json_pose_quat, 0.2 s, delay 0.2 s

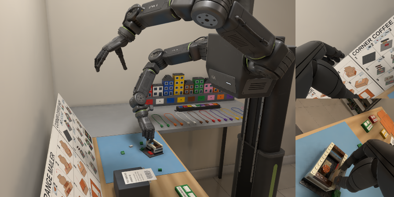R 370 -197 858, 1 1 -100, -25 97 0, 4, tips 14 29 105, 13 53 105, 6 38 52, -9 36 47, -18 35 43. L 568 -22 1250, 0 0 -100, -100 0 0, 81, tips 13 10 103, 18 -89 104, 3 -90 105, -11 -90 102, -24 -88 86. Base. Camera 697 898 1412, -27 -92 -29, -96 27 1
{"right": {"position": [0.370, -0.197, 0.858], "rotation": [0.005, -0.124, 0.992, 0.003], "gripper": 0.004, "thumb": [0.014, 0.029, 0.105], "index": [0.013, 0.053, 0.105], "middle": [0.006, 0.038, 0.052], "ring": [-0.009, 0.036, 0.047], "little": [-0.018, 0.035, 0.043]}, "left": {"position": [0.568, -0.022, 1.250], "rotation": [0.000, 0.707, -0.707, -0.001], "gripper": 0.081, "thumb": [0.013, 0.010, 0.103], "index": [0.018, -0.089, 0.104], "middle": [0.003, -0.090, 0.105], "ring": [-0.011, -0.090, 0.102], "little": [-0.024, -0.088, 0.086]}, "base": [0.000, 0.000, 0.000]}

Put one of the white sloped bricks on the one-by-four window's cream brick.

{"right": {"position": [0.371, -0.196, 0.858], "rotation": [0.005, -0.141, 0.990, 0.003], "gripper": 0.000, "thumb": [0.015, 0.037, 0.102], "index": [0.014, 0.044, 0.102], "ring": [-0.009, 0.035, 0.047]}, "left": {"rotation": [0.000, 0.707, -0.707, -0.002]}}
